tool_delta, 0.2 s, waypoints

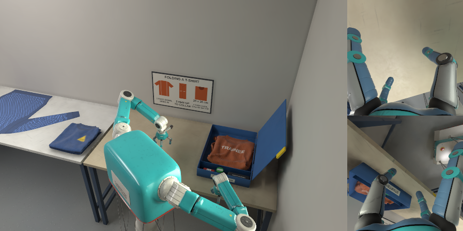R 269 1331 1079, 14 93 34, -93 1 36, 67, tips 0 -34 130, 100 0 105, 0 47 128, -100 0 105. L -88 1316 1524, 1 98 20, 100 0 -8, 88, tips 0 53 123, 96 0 108, 0 -48 123, -96 0 108. Base. Camera 1456, 0 58 82, 100 1 0

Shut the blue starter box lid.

R500500500500500501460t500516492i500500500m500473496r500500500 L501501501500500501499t500500500i501500499m500500500r500500500 B501500500
